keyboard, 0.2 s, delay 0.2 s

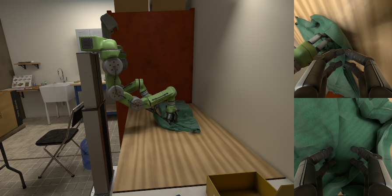R 177 515 1173, 0 100 0, -76 0 -64, 43, tips 18 -32 146, 18 27 147, -18 28 147, -18 -27 147. L 40 415 1202, 44 90 0, -84 41 36, 0, tips 18 9 145, 18 -4 143, -18 -8 145, -18 7 144. Base. Camera 533, -1 25 97, 100 5 0

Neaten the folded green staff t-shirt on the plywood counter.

R> d2 r19 s3 q1 z2 thumb 0 2 0 index 0 1 0 middle 0 1 0 ring 0 -1 0
